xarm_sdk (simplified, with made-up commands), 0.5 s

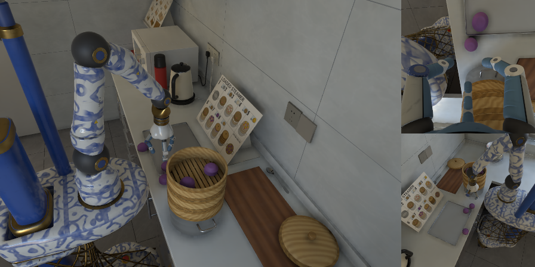R 317 115 181, -5 -5 -100, 84 -54 -2, 60, tips 0 -39 146, 33 19 146, -33 19 147. Base. Camera 121 -741 968, 31 72 -62, 93 -37 3
arm.set_servo_cartesian([316.6, 115.2, 180.9, -178.8, 3.9, 57.2])
arm.set_gripper_position(361)
arm.move_thumb(0.0, -38.5, 146.0)
arm.move_index(33.0, 18.9, 146.3)
arm.move_middle(-33.0, 18.9, 146.5)
base.move(0.0, 0.0, 0.0)

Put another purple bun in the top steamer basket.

arm.set_servo_cartesian([316.2, 115.5, 68.8, -179.7, 0.6, 54.3])
arm.set_gripper_position(362)
arm.move_thumb(0.0, -38.6, 146.0)
arm.move_index(33.1, 18.5, 146.3)
arm.move_middle(-33.0, 18.4, 146.4)
base.move(0.1, 0.0, 0.0)
